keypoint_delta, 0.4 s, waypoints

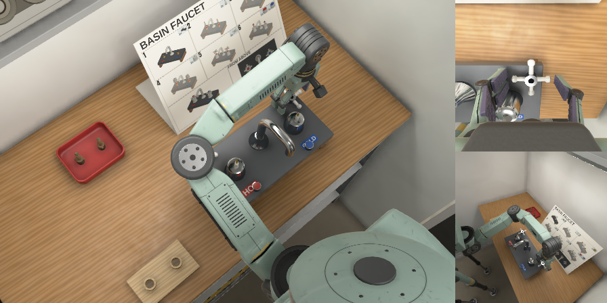R 230 1236 672, 0 100 0, 77 0 64, 86. Base. Camera 1328, 4 92 38, 100 -5 0

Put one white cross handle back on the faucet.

R500505500518500515481500485 B500500500
